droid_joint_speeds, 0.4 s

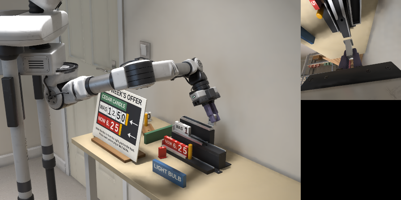R joints 34 109 -97 99 -104 95 -67, 822 42 189, 38 -44 -81, 76 65 0, 13. Torso joints 673. Base. Camera 617 -1460 753, -3 95 -31, 100 3 0

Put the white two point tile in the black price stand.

[0.03, -0.18, -0.23, 0.05, -0.19, -0.14, 0.17, 1.00, 0.000, 0.000, 0.000, 0.000]
